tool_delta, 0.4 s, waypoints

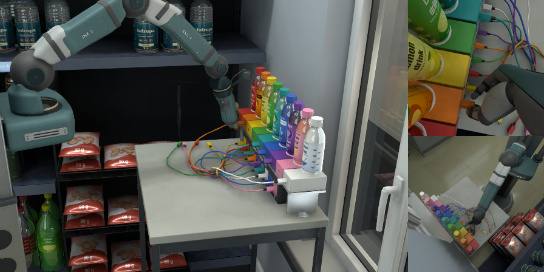R 130 638 1632, 39 64 66, -9 74 -67, 6, tips 11 33 123, 16 64 126, 7 45 63. Base. Camera 752, 1 39 92, 100 -1 0

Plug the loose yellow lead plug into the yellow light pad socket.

R473498460503492484505t504494501i499501499m500500509 B500500500
